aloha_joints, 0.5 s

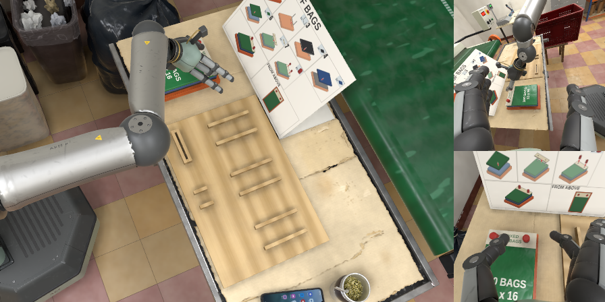R joints 91 18 -106 83 -56 -40 -121, 742 -76 906, 72 -6 -69, -3 -100 6, 69, tips 0 -44 145, 23 100 132, 0 43 147, -23 100 132. L joints 72 56 -52 94 -65 41 121, 567 140 1128, 2 -91 -41, -93 14 -35, 126, tips 0 76 145, 23 -74 147, 0 -74 147, -23 -74 147. Torso joints 701. Base. Camera 281 -617 2013, 29 24 -93, 82 -56 12
[1.264, 0.975, -0.908, 1.648, -1.143, 0.712, 2.117, 1.00, 0.000, 0.076, 0.145, 0.023, -0.074, 0.147, 0.000, -0.074, 0.147, -0.023, -0.074, 0.147, 1.591, 0.318, -1.846, 1.450, -0.972, -0.704, -2.114, 0.55, 0.000, -0.044, 0.145, 0.023, 0.100, 0.132, 0.000, 0.043, 0.147, -0.023, 0.100, 0.132, 0.701, 0.000, 0.000, 0.000]

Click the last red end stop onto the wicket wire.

[1.264, 0.975, -0.909, 1.647, -1.143, 0.712, 2.117, 1.00, 0.000, 0.076, 0.145, 0.023, -0.074, 0.147, 0.000, -0.074, 0.147, -0.023, -0.074, 0.147, 1.711, 0.569, -1.787, 1.817, -1.178, -0.703, -1.969, 0.55, 0.000, -0.044, 0.145, 0.023, 0.103, 0.128, 0.000, 0.043, 0.147, -0.023, 0.104, 0.128, 0.700, 0.000, 0.000, 0.000]
